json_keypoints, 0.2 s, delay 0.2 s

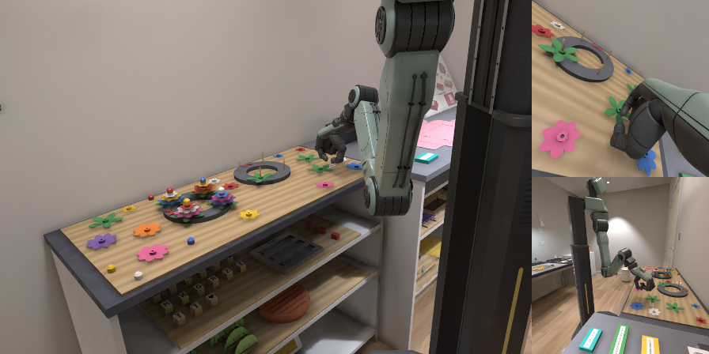R 179 -479 52, 0 0 -100, 58 -82 0, 6, tips 22 38 128, 24 75 131, 8 52 89, -13 49 80. Base. Camera 324 800 514, 6 -93 -37, -100 -4 -6
{"arm": {"points": [178.7, -478.4, 172.5, 171.2, -468.0, 52.4, 186.5, -489.5, 52.5], "thumb": [22.5, 38.1, 128.4], "index": [23.8, 74.9, 130.7], "middle": [8.2, 52.2, 89.3], "ring": [-13.4, 48.5, 79.8]}, "base": [0.0, 0.0, 0.000]}

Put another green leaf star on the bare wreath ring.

{"arm": {"points": [202.2, -515.6, 163.1, 194.8, -505.1, 43.1, 210.0, -526.7, 43.1], "thumb": [22.5, 37.8, 128.4], "index": [23.8, 75.0, 130.7], "middle": [8.1, 52.3, 90.1], "ring": [-13.5, 49.2, 79.7]}}
